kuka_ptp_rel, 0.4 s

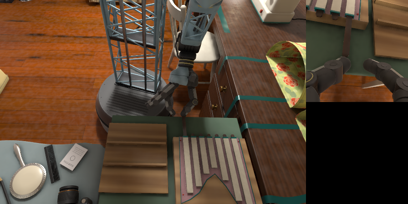R joints -44 86 19 119 42 -80 77, 405 377 41, 75 9 -66, 28 -94 18, 20, tips 0 -23 176, 30 123 159, 0 21 178, -30 122 159. Torso joints 770. Camera 852 397 706, -56 -16 -81, -30 95 2

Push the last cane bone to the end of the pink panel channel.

PTP_REL {A1 2.43, A2 -1.82, A3 -1.38, A4 -3.65, A5 -1.31, A6 4.97, A7 -3.69}
GRIP(20.3)
